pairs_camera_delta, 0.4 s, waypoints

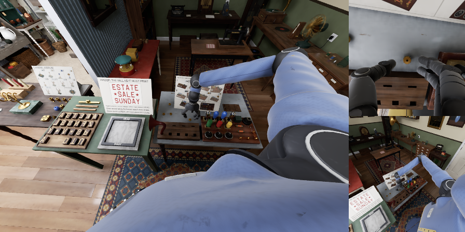R 140 6 1011, 1 58 81, 100 4 -4, 55, tips 0 -40 176, 15 38 178, -15 38 178. Base. Head -20 54. Camera 883, 0 -58 -82

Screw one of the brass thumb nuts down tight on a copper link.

position x=+0 y=+3 z=+5 rotation rx=+0.3 ry=-0.1 rz=+0.1 grip=+1 thumb thumb_x=+0 thumb_y=+0 thumb_z=+0 index index_x=+0 index_y=+0 index_z=+0 middle middle_x=+0 middle_y=+0 middle_z=+0 | base forward=+0 left=+0 turn_left=+0.0
